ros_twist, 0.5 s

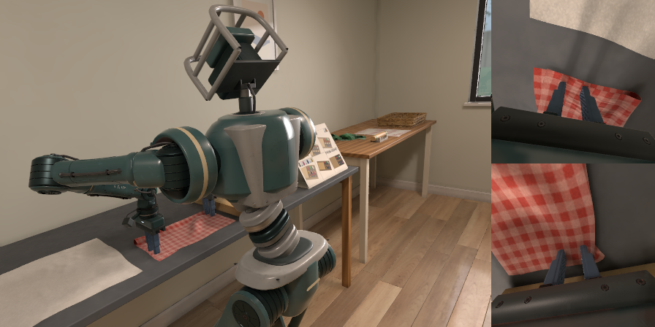R 432 -153 814, 0 0 -100, 100 0 0, 26. L 355 161 814, 0 1 -100, 100 0 0, 26. Base. Camera -569 630 1336, 68 -69 -25, -73 -68 -8

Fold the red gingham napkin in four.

right_twist: {linear: {x: 0.013, y: -0.001, z: 0.000}, angular: {x: 0.00, y: 0.00, z: 0.00}}
right_gripper: {position: 0.026}
left_twist: {linear: {x: -0.017, y: 0.000, z: 0.000}, angular: {x: 0.00, y: 0.00, z: 0.00}}
left_gripper: {position: 0.026}
cmd_vel: {linear: {x: 0.000, y: 0.000}, angular: {z: 0.000}}
